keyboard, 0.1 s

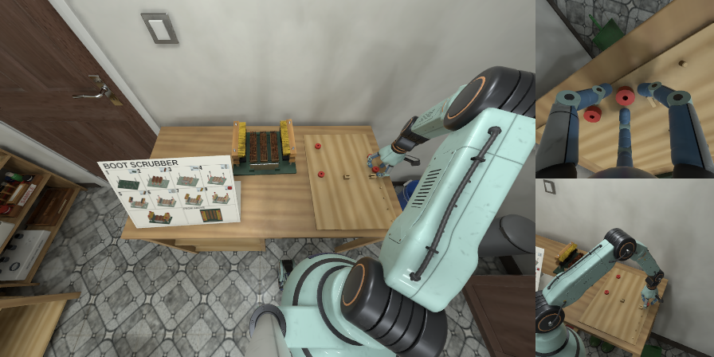R 510 709 432, 0 100 1, -88 1 -47, 42, tips 0 -29 147, 25 14 146, -25 15 147. Base. Head 0 62. Camera 741, 0 88 47, 100 0 0

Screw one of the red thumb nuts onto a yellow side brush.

-
